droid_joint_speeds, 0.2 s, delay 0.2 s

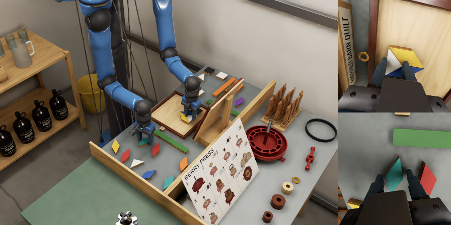R joints 11 -7 111 0 -104 -115, 387 -273 25, 1 0 -100, 97 24 1, 53. L joints -29 14 89 0 -103 -60, 464 0 39, 0 0 -100, -100 0 0, 36. Torso joints 744. Base. Camera 1226 -1112 1349, -46 56 -69, 77 64 0

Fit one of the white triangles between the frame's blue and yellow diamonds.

[0.00, 0.00, -0.01, 0.00, 0.00, 0.00, 0.83, 0.00, 0.00, 0.00, 0.00, 0.00, 0.00, 0.51, 0.000, 0.000, 0.000, 0.00]
